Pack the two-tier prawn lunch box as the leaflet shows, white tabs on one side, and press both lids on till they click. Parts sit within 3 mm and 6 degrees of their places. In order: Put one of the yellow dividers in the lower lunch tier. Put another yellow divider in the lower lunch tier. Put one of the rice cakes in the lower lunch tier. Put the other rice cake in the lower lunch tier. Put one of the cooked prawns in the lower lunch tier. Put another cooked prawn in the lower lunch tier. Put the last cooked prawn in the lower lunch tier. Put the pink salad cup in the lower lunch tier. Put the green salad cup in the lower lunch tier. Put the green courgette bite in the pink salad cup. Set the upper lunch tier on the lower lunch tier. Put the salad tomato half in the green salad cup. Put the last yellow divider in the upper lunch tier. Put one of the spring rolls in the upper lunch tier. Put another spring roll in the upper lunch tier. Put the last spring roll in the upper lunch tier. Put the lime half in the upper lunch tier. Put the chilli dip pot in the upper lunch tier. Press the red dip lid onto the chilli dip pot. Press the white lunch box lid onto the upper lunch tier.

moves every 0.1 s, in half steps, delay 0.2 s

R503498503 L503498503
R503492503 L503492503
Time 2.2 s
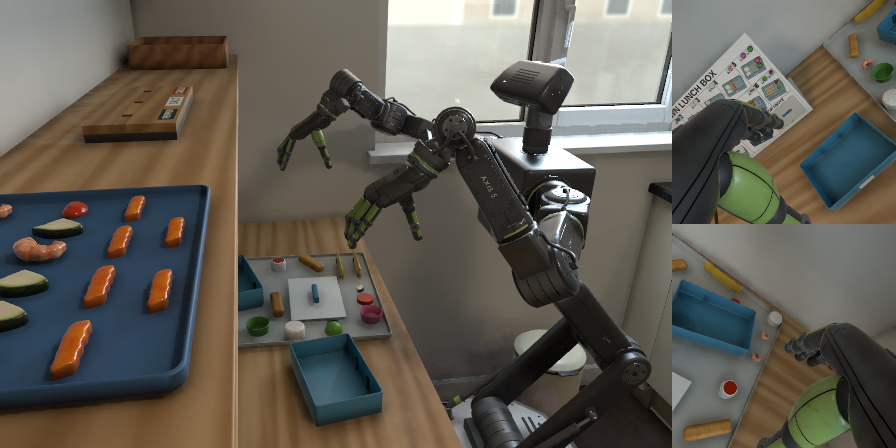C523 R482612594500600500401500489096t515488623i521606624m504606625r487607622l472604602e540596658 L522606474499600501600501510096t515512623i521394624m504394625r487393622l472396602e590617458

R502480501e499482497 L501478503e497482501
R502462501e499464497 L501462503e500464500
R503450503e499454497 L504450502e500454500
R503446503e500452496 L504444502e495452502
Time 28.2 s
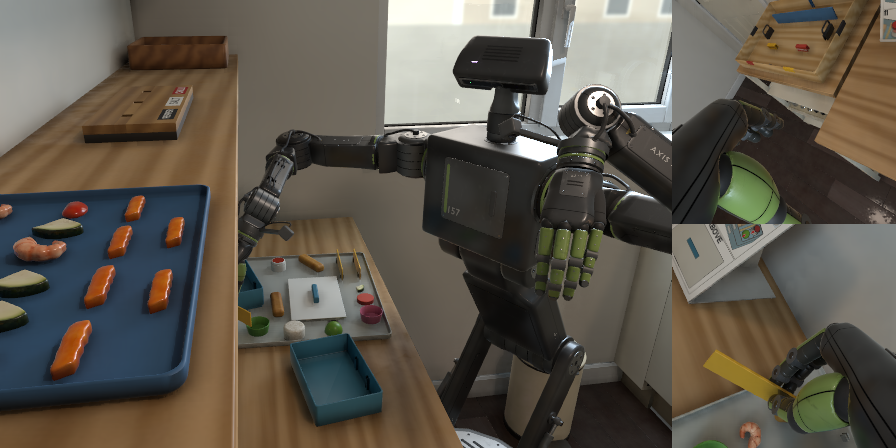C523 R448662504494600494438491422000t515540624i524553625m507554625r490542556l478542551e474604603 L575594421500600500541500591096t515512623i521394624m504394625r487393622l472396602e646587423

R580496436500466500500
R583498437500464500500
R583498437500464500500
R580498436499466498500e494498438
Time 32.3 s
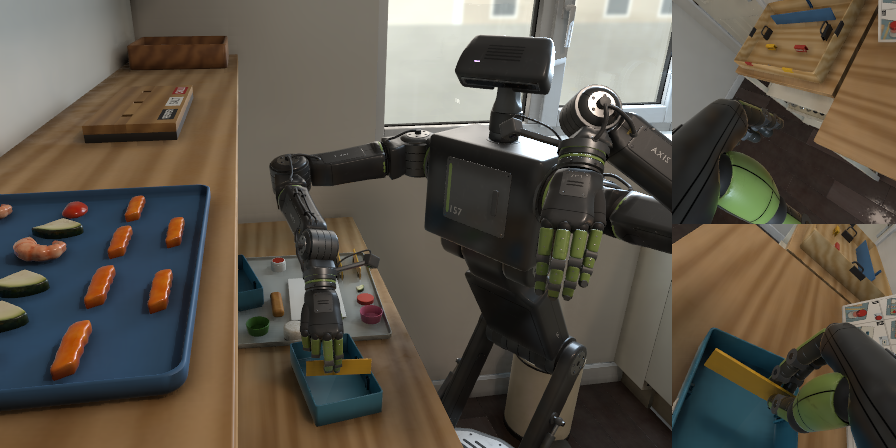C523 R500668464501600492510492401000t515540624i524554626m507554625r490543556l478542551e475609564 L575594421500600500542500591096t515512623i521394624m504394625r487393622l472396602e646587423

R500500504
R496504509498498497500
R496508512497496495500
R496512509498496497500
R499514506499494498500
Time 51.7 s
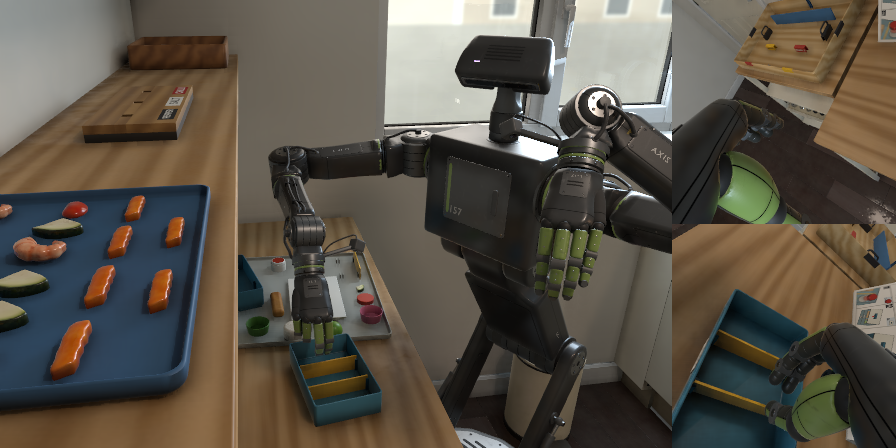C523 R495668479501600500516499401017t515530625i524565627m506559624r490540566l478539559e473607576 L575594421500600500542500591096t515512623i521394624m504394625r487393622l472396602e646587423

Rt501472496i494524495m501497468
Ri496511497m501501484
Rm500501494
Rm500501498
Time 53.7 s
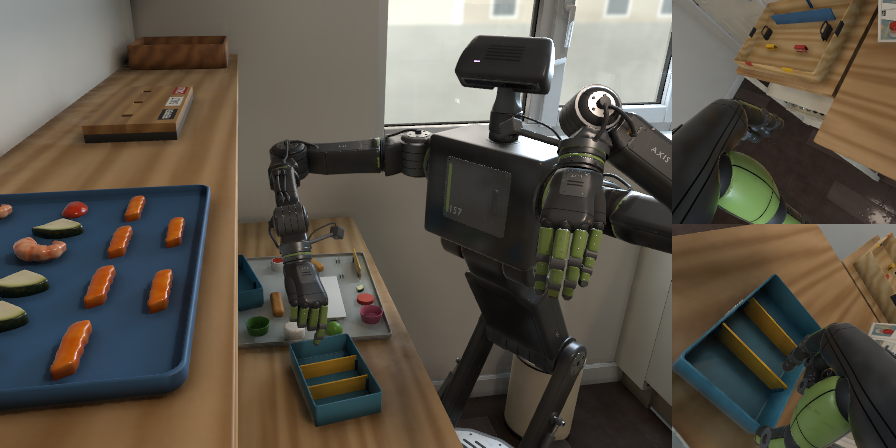C523 R488666491486599497551505414038t515510624i515582625m506544574r490540566l478539559e472606587 L575594421500600500542500591096t515512623i521394624m504394625r487393622l472396602e646587423

R480500539496468512500t500505500i500493500m500500499r500500499l500500499
R479500537496468512500t500499500i500502500m500500501r500500501l500500501
R477500538496466512500i500503500
R477498538495466510500
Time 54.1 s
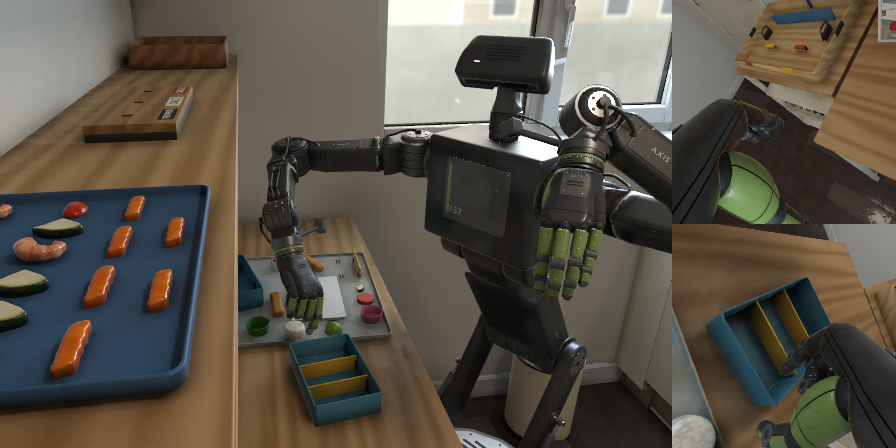C523 R483666498480598492568508427033t515514624i515578626m506544573r490540565l479539559e473606592 L575594421500600500542500591096t515512623i521394624m504394625r487393622l472396602e646587423

R478500540494468509500
R480500539492470510500
R481500533494472509500
R486498526495478508500
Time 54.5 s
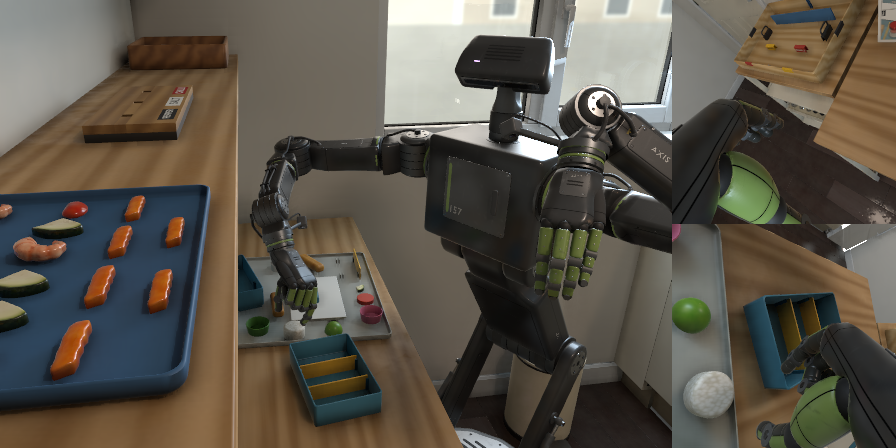C523 R478666506475595482583511446035t515513624i515581626m506544574r490540566l479539559e474607599 L575594421500600500542500591096t515512623i521394624m504394625r487393622l472396602e646587423

R492498514498488504500
hold
hold
R501498502500500500500
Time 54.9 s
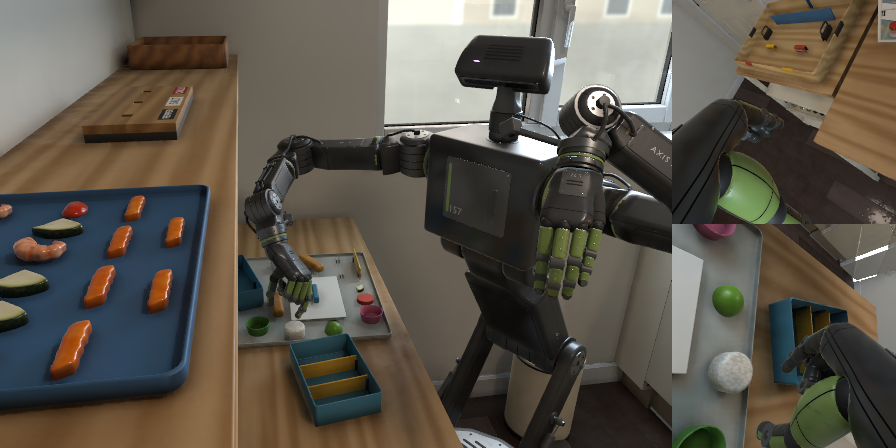C523 R474666511474593474590514459035t515513624i515581626m506544574r490540566l479539559e475608603 L575594422500600500542500591096t515512623i521394624m504394625r487393622l472396602e646587423

hold
R503502505
R516518514e503502508
R524538523e505504516
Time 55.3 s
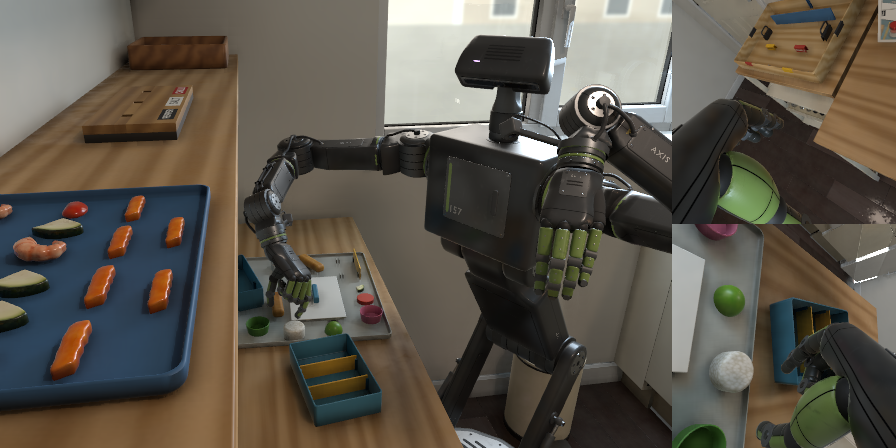C523 R475666511474593474590514459035t515513624i515581626m506544574r490540566l479539559e476608603 L575594421500600500542500591096t515512623i521394624m504394625r487393622l472396602e646587423

R523546521
R515548516
R508540509
R502530503
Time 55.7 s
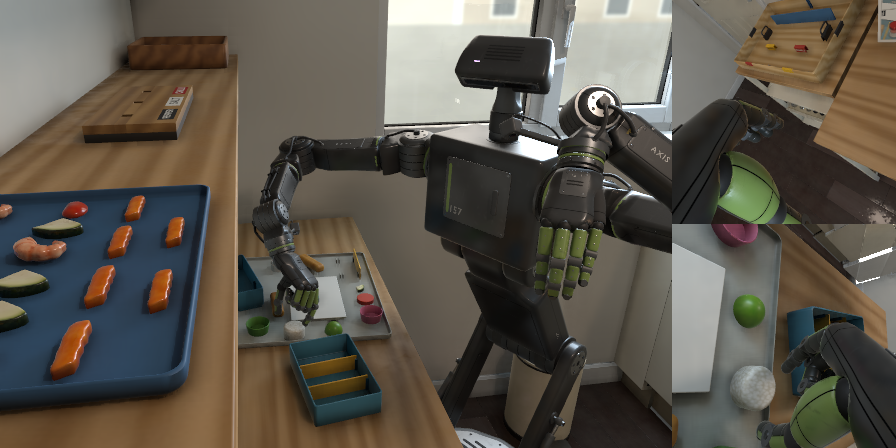C523 R479676515474593474590514459035t515513624i515581626m506544574r490540566l479539559e477610606 L575594422500600500542500591096t515512623i521394624m504394625r487393622l472396602e646588423

R501514502
hold
R503498501
Rt500505500i500495500
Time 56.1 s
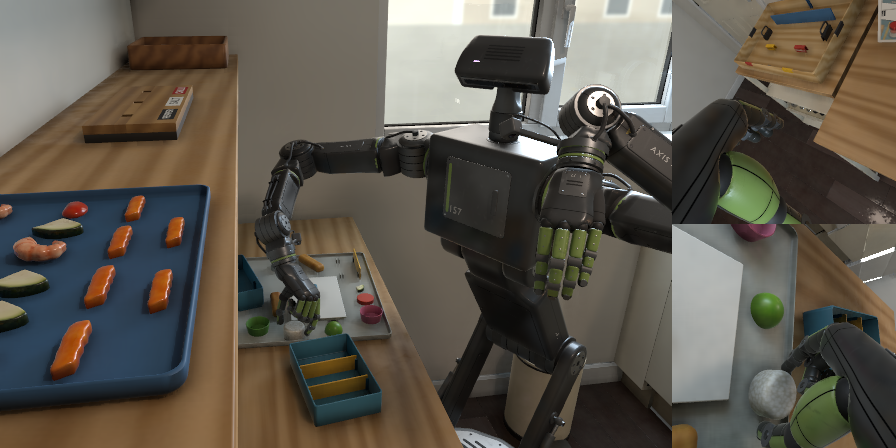C523 R479680515474593474590514459035t515513624i515581626m506544574r490540566l479539559e477612606 L575594421500600500542500591096t515512623i521394624m504394625r487393622l472396602e646587423

hold
Rt500505500i500495500
Rt500504500i500495500
Rt500504500i500495500
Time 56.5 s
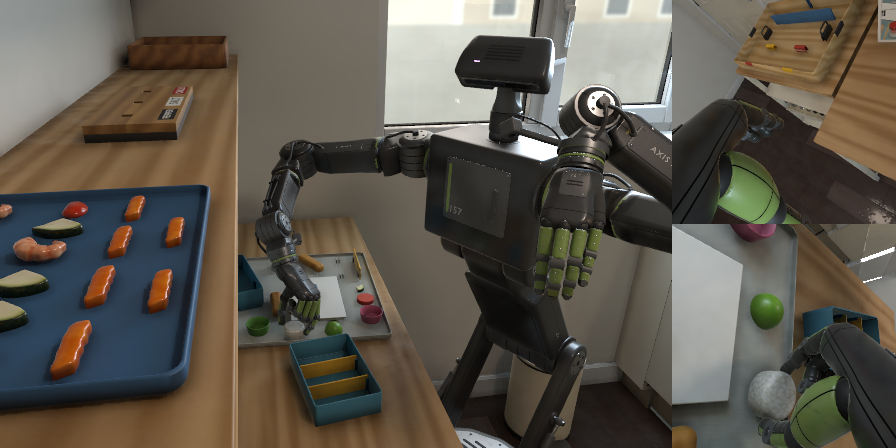C523 R479680515474593474590514459028t515517624i515577626m506544574r490540566l479539559e477612606 L575594421500600500542500591096t515512623i521394624m504394625r487393622l472396602e646588423

Rt499500500i500499500
Rt500504499i500496499m500500499r500500499l500500499
Rm500500497r500500497l500500498
Rt500505499i500494499l501500497
Rm500500497r500500497
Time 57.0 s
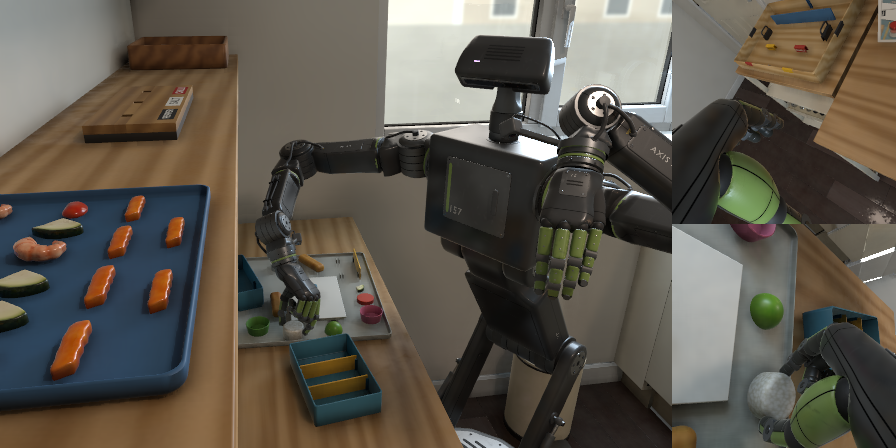C523 R479680515474593474590514459026t515518624i515575625m506544574r490540565l479539559e477612606 L575594421500600500542500591096t515512623i521394624m504394625r487393622l472396602e646588423

Rm500500497r500501498l500501498
Rr500501498
hold
R501496502
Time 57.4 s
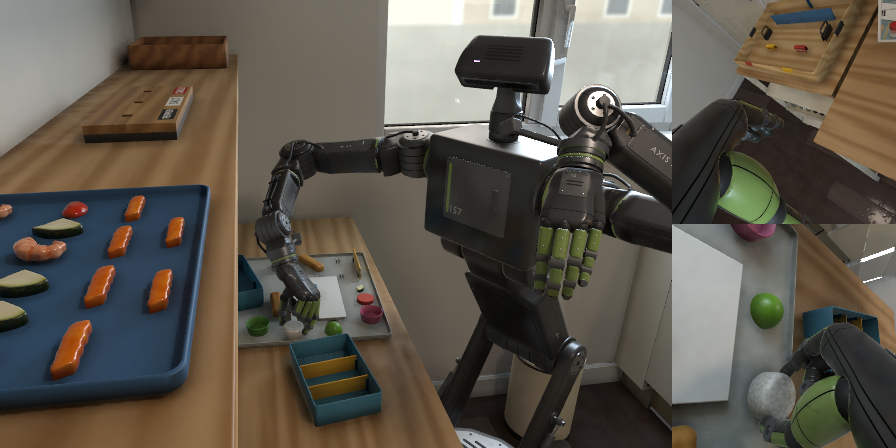C523 R479680515474593474590514459026t515518624i515574625m506544569r490541561l478540555e477612606 L575594421500600500542500591096t515512623i521394624m504394625r487393622l472396602e646588423

R501486502
R501474502
R501460502
R501454502
R501466502
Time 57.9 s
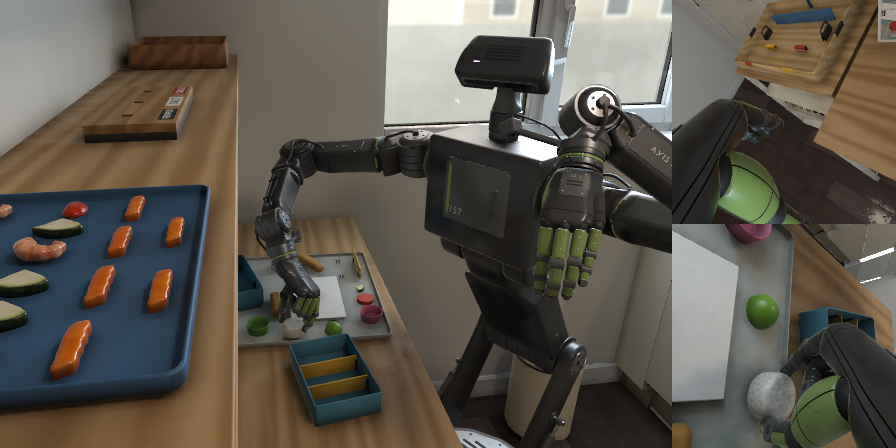C523 R479677515474593474590514459026t515518624i515574625m506544569r490541561l478540555e477610607 L575594421500600500542500591096t515512623i521394624m504394625r487393622l472396602e646588423

hold
hold
hold
R503474493
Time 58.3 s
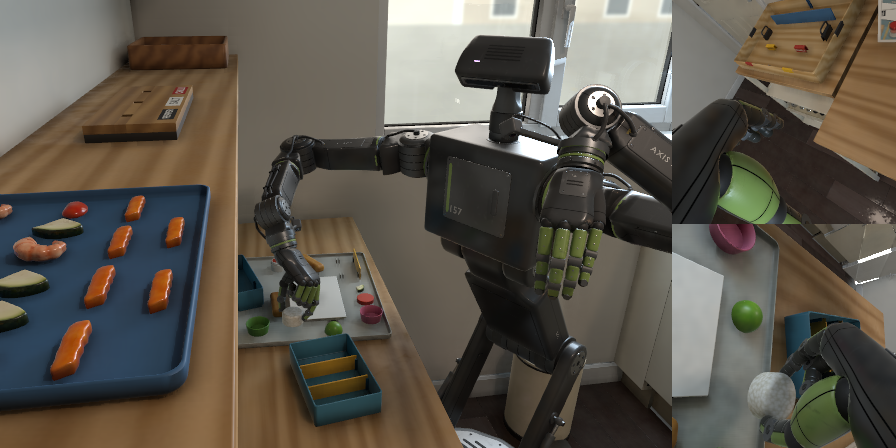C523 R479671515474593474590514459026t515518624i515574625m506544569r490541561l478540555e477609607 L575594421500600500542500591096t515512623i521394624m504394625r487393622l472396602e646588423

R509450480
R521458451500498500500e486486455
R531482421e480490423
R534494405500498500500
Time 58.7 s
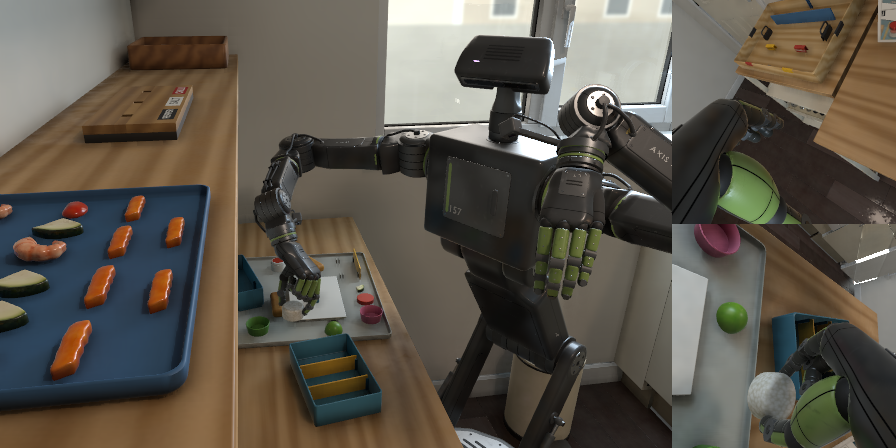C523 R481665510474593474591514460026t515518624i515574625m506544569r490541561l478540555e475607603 L575594422500600500542500591096t515512623i521394624m504394625r487393622l472396602e646587423

R536496404
R537494405498498501500
R537494408
R537494408498498501500e507498403
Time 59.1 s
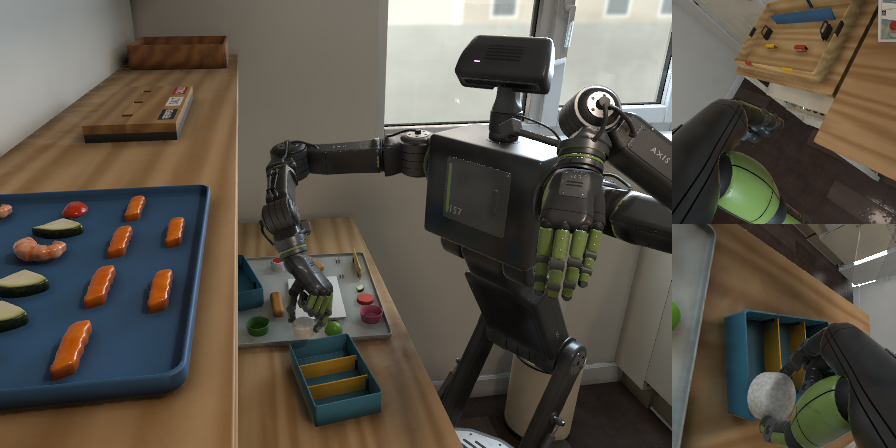C523 R488664488475593474591514461026t515518624i515574625m506544569r490541561l478540555e472607582 L575594421500600500542500591096t515512623i521394624m504394625r487393622l472396602e646587423

R537494408e514494399
R535494407500498500500
R534496412
R528510432498498501500
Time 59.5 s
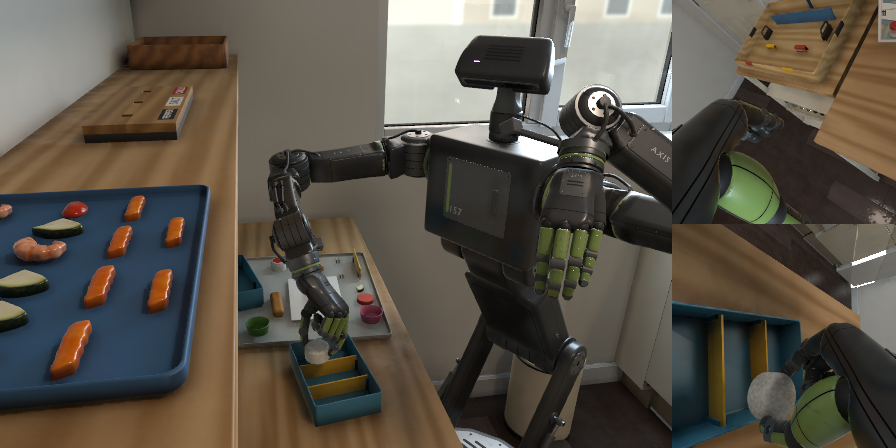C523 R496663467475593474592514462026t515518624i515574625m506544569r490541561l478540555e475607560 L575594421500600500542500591096t515512623i521394624m504394625r487393622l472396602e646588423

R517520456
R507514481
hold
hold
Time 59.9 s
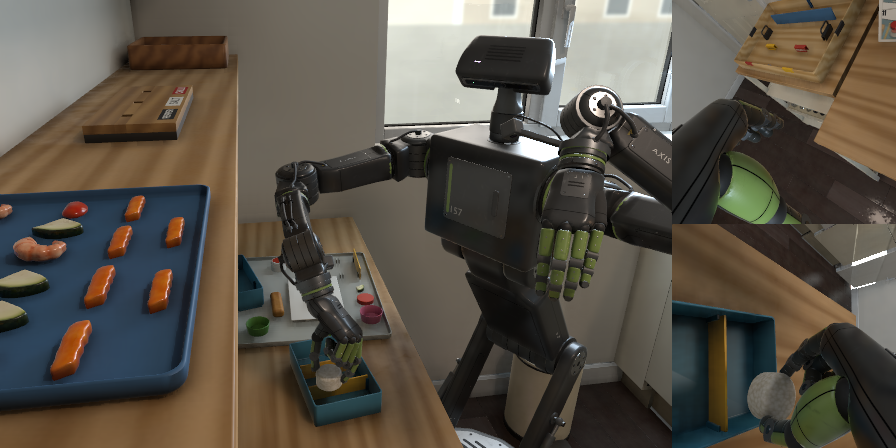C523 R501666456475593474592514463026t515518624i515574625m506544569r490541561l478540555e480610549 L575594421500600500542500591096t515512623i521394624m504394625r487393622l472396602e646587423

hold
R498516504500498500500
R496536505
R498544504e505520497
